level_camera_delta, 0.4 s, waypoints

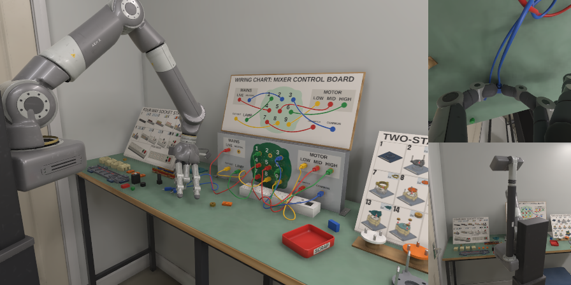R -133 397 1002, -19 97 -12, 34 -5 -94, 6, tips 0 -17 158, 30 125 157, 0 13 160, -30 124 157. Base. Camera 416, 0 22 98, 100 1 0

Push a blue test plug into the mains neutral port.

R500500500500500500494t500504497i500494505m500493496r500495504 B500500500
